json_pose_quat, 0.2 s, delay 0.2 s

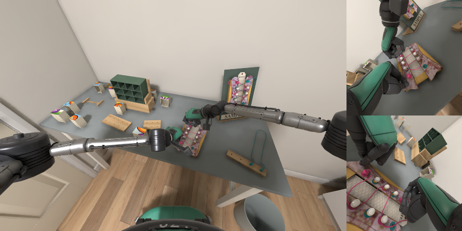R 542 -98 19, 13 -1 -99, 46 88 5, 0, tips 18 39 105, 20 50 106, 6 45 63, -10 43 56, -22 42 51. L 418 -16 25, 6 -3 -100, -88 46 -6, 0, tips 8 -49 122, 18 -46 124, 6 -44 73, -10 -41 66, -22 -39 59. Base. Head 0 41. Camera 118 0 538, 69 0 -72, 0 -100 0
{"right": {"position": [0.542, -0.098, 0.019], "rotation": [0.063, 0.240, 0.969, 0.013], "gripper": 0.000, "thumb": [0.018, 0.039, 0.105], "index": [0.020, 0.050, 0.106], "middle": [0.006, 0.045, 0.063], "ring": [-0.010, 0.043, 0.056], "little": [-0.022, 0.042, 0.051]}, "left": {"position": [0.418, -0.016, 0.025], "rotation": [0.018, -0.517, 0.855, -0.027], "gripper": 0.000, "thumb": [0.008, -0.049, 0.122], "index": [0.018, -0.046, 0.124], "middle": [0.006, -0.044, 0.073], "ring": [-0.010, -0.041, 0.066], "little": [-0.022, -0.039, 0.059]}, "base": [0.000, 0.000, 0.000], "head": [0.000, 0.720]}

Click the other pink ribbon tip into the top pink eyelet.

{"right": {"position": [0.544, -0.097, 0.019], "rotation": [0.060, 0.239, 0.969, 0.009], "gripper": 0.009, "thumb": [0.018, 0.029, 0.108], "index": [0.018, 0.064, 0.107], "middle": [0.006, 0.043, 0.071], "ring": [-0.010, 0.041, 0.065], "little": [-0.020, 0.039, 0.059]}, "left": {"position": [0.414, 0.002, 0.062], "rotation": [0.012, -0.507, 0.862, -0.022], "thumb": [0.015, -0.043, 0.125], "index": [0.017, -0.050, 0.125], "ring": [-0.010, -0.041, 0.065], "little": [-0.021, -0.039, 0.059]}}
